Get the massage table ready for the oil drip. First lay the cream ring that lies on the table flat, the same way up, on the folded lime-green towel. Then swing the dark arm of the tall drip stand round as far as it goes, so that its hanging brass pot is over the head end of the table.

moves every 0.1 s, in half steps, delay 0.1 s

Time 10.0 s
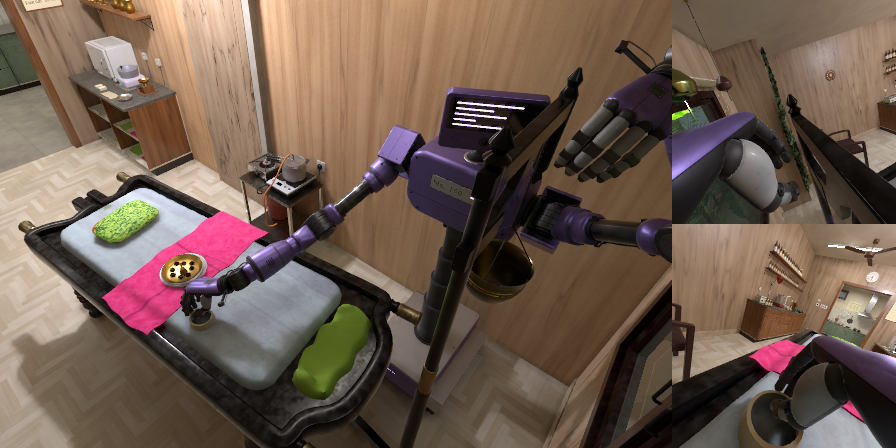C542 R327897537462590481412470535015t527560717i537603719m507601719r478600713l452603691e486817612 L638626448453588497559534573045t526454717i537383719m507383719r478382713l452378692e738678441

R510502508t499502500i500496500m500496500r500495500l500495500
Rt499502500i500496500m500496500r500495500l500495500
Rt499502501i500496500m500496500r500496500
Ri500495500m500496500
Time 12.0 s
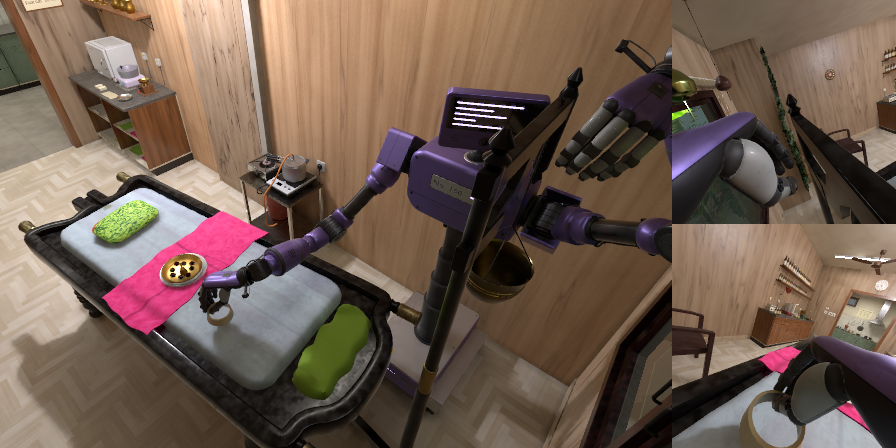C542 R357880531462590476409468525002t527567717i536596719m507594719r478590713l452594691e501842632 L638626448453588497559534573015t527442717i536402720m507401719r478401713l452399691e737678441

R596488479501486496500 Lt500496500i500505500m500505500r500505500l500505500
R598490478501486496500 Lt500496501i500506500m500505500r500505500
R598492478501488496500 Lt499496501m500504500
R598494478501488496500e523516503 Lt499495500
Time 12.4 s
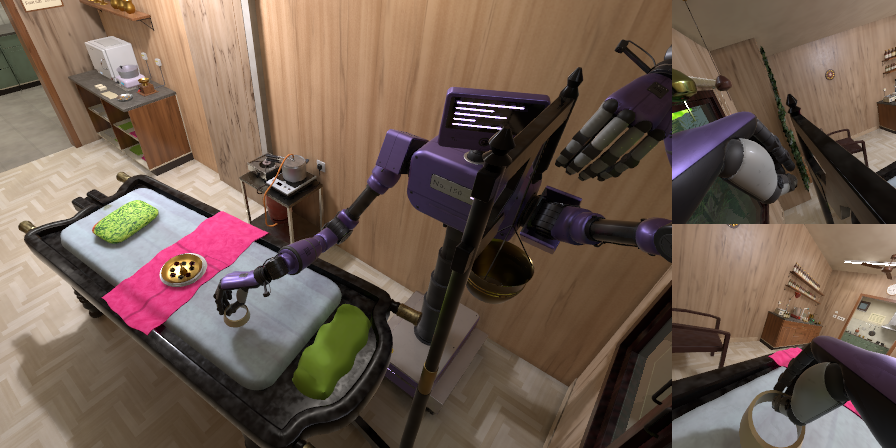C542 R378878526464590474407468517002t527567717i536596719m507594719r478590713l452594691e510851639 L638626448453588497559534573004t527437718i537408720m507408719r478407713l452404691e737678441

R598494478501486496500e520514505 Lt500493500
R598496478501486496500e523514501 Lt500493500
R600500478501488494500m501493497e526516496 Lt500494500
R600500478501488494500e526514496 Lt500495498i500502499m500501499
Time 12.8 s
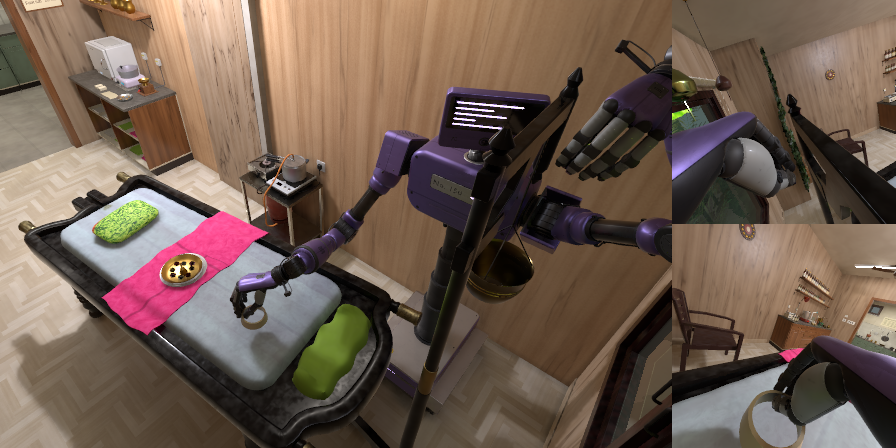C542 R397878522466590471406468510002t527567717i536596719m507594719r478590713l452594691e515855644 L638626448453588497559534573000t526431718i537409720m507409719r478408713l452404691e738678441

R600502478501486496500e526514496 L503498503t501489496i500506498m500503499
R598502478501486498500e526514496 Lt501486495i499508497m500504498
R600504480501488496500e525514494 Lt501490497i499506498m500502499
R600504478501488496500e527512491 Lt500498499i500503499m500499500
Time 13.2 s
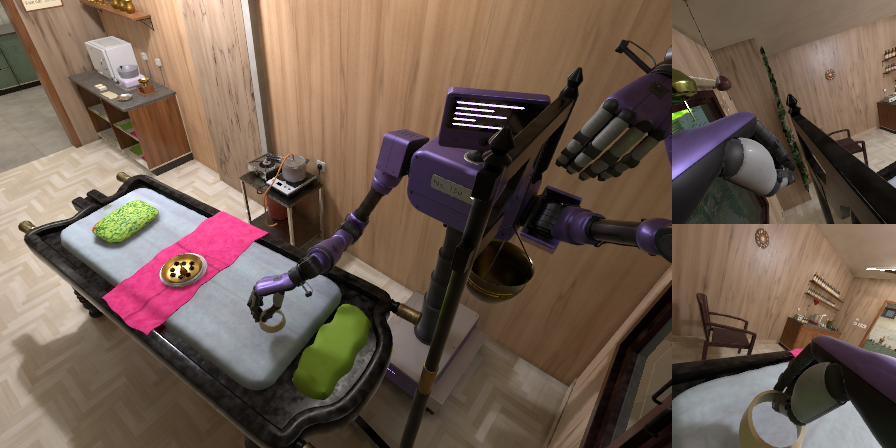C542 R421878516470590468405468501001t527567717i536596719m507594719r478590713l452594691e526861649 L638626448453588497559534573000t526427717i536409720m507411718r478408713l452404691e738678441

R600506478501488496500e527512491 Lt500500499i500501500
R600510478501488498500e527512491 Li500501499
R600510478501488498500e527512491
R600512478501486496500e529510491
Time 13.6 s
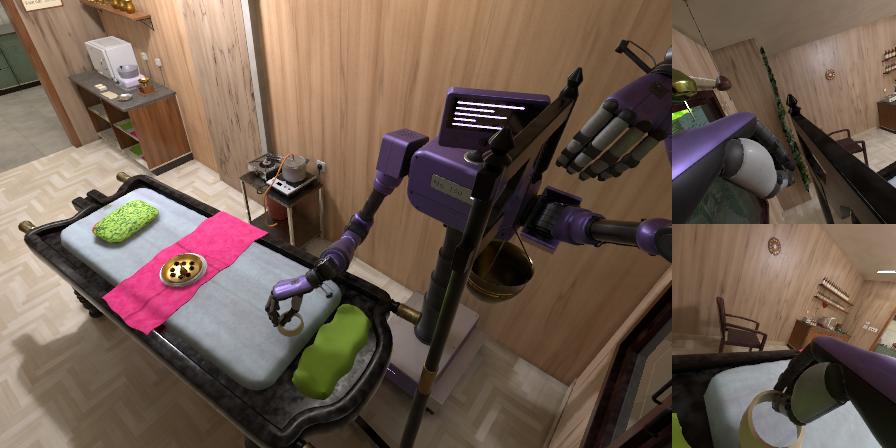C542 R442880512472590466405468494001t527567717i536596719m507594719r478590713l452594691e534865651 L638626448453588497559534573000t526429717i537408719m507410718r478408713l452404691e738678441

R600512478501486496500e529510491 Lt501498500i500502500
R598514480501488498500e529510491
R598516478500488498500e529510491
R596520479499488496500e529508491 Lt501497500
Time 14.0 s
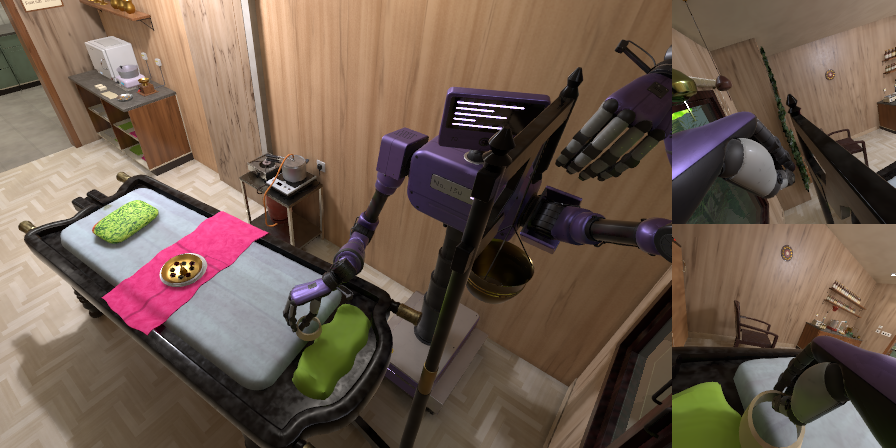C542 R460883507475590464406468487001t527567717i536596719m507594719r478590713l452594691e541868653 L638626448453588497559534573000t526429717i537409720m507410718r478408713l452404691e738678441

R586522481501490496500e524506490 Li500502499
R578522483501490498500e516504490
R568522485500492498500e497500495
R559522488499492496500e475494498
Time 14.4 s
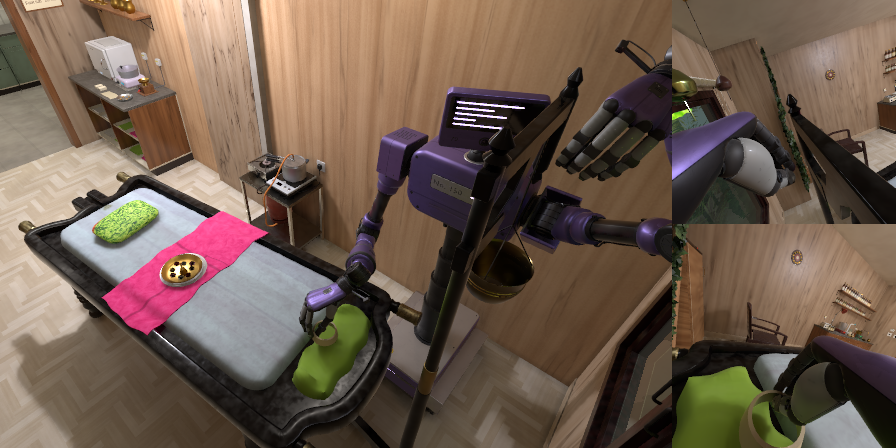C542 R480888503477590463407468481001t527567717i536596719m507594719r478590713l452594691e548870655 L638626448453588497559534573000t526429718i537408720m507410718r478408713l452404691e738678441

R547522491e476494495
R535522493501494498500
R526522496
R516518498
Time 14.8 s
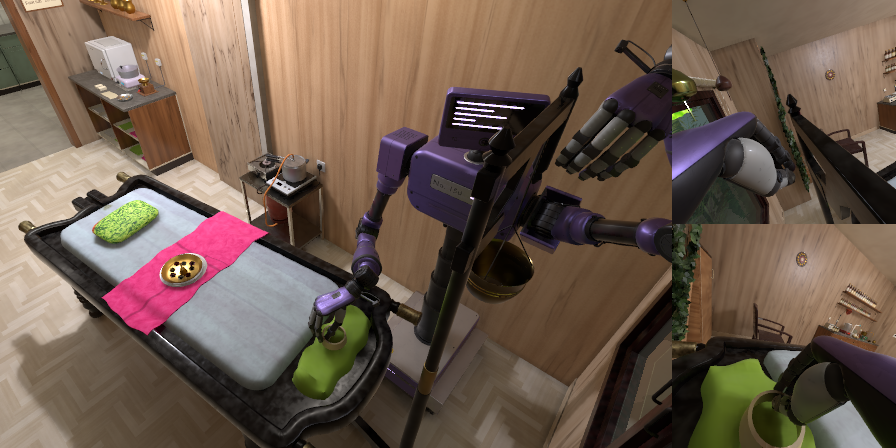C542 R487893501478590462408468478001t527567717i536596719m507594719r478590713l452594691e548870657 L638626448453588497559534573000t526429718i537408720m507410718r478408713l452404691e738678441

R509508502
R505500503
hold
hold
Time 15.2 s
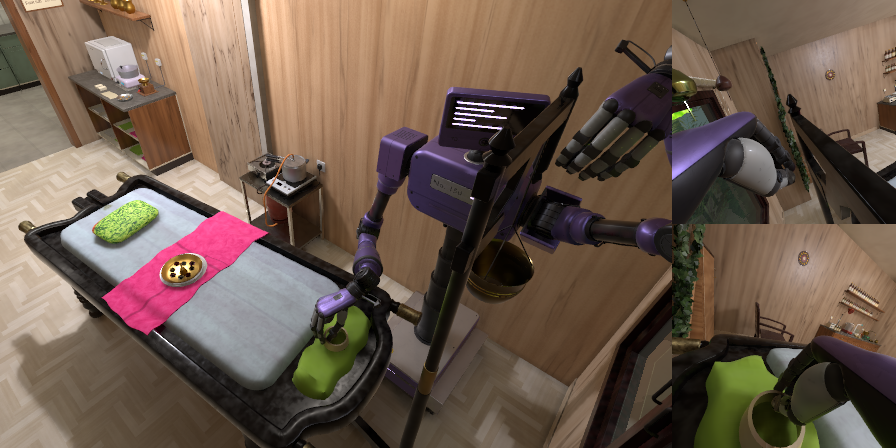C542 R489895501479590462408469477001t527567717i536596719m507594719r478590713l452594691e549870657 L638626448453588497559534573000t526429718i537408720m507410718r478408713l452404691e738678441

R500498500500500498500
R500504500
R500508502
R503510503
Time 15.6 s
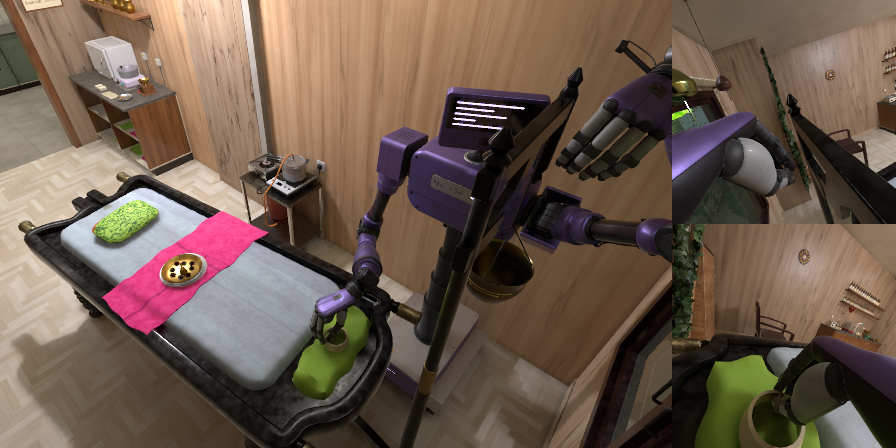C542 R489896500480590462407470477001t527567717i536596719m507594719r478590713l452594691e549870657 L638626448453588497559534573000t526429718i537408720m507410718r478408713l452404691e738678441

R502508501
R502508501
R500508502
R500510502
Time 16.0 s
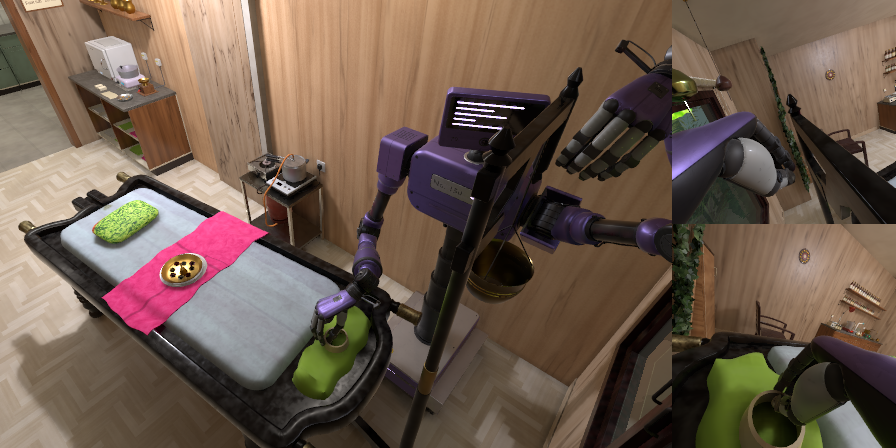C542 R489898500480590462407470477001t527567717i536596719m507594719r478590713l452594691e549871658 L638626448453588497559534573000t526429718i537408720m507410718r478408713l452404691e738678441

R500510502
R502512501
R500496502 L502500501
hold
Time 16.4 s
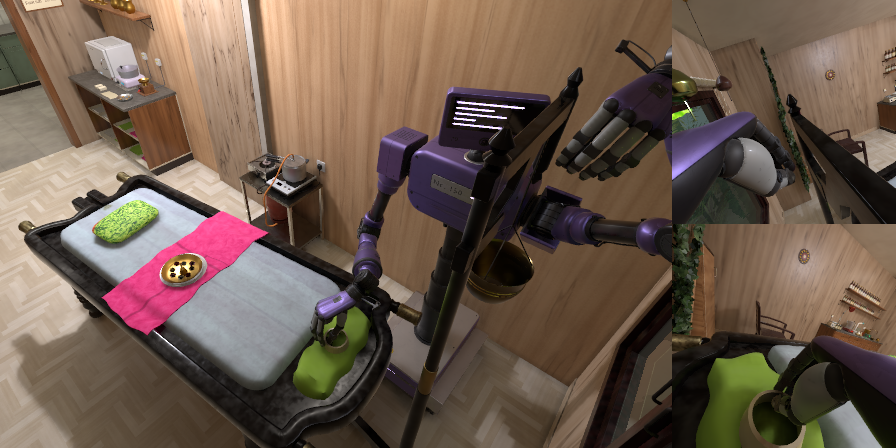C542 R489899500480590462407470477001t527567717i536596719m507594719r478590713l452594691e550871658 L638626448453588497559534573000t526429718i537408720m507410718r478408713l452404691e738678441

hold
R502498501
hold
Rt503518494m500493496
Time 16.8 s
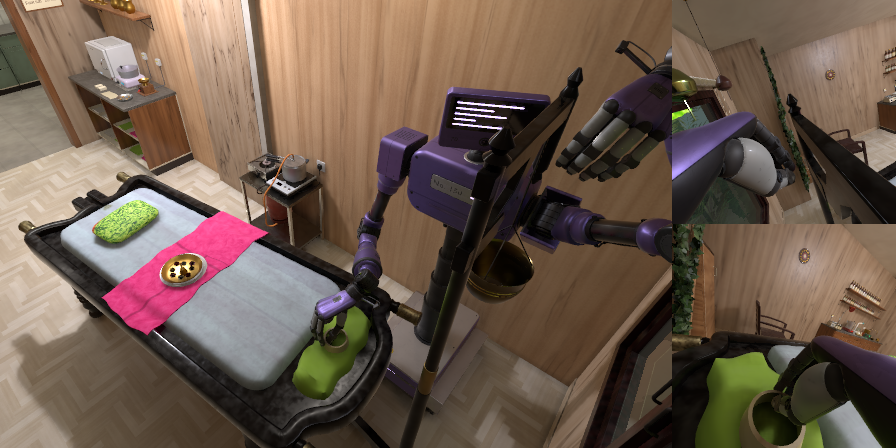C542 R489898501480590462407470477001t527567717i536596719m507594719r478590713l452594691e550871658 L638626448453588497559534573000t526429718i537408720m507410718r478408713l452404691e738678441

Rt502510497i500494498m500496498
Rt500501500i500499500m500499500
Rt500499500i500501500m500501500r500502500l500502500 Lt500499499
Rt500498500i500503500m500503500r500503500l500503500
Rt500497500i500504500m500504500r500505500l500505500 Lt501498499
Rt500493500i500508500m500510500r500510500l500510500
Rt500484500i500515500m500517500r500516500l500519500
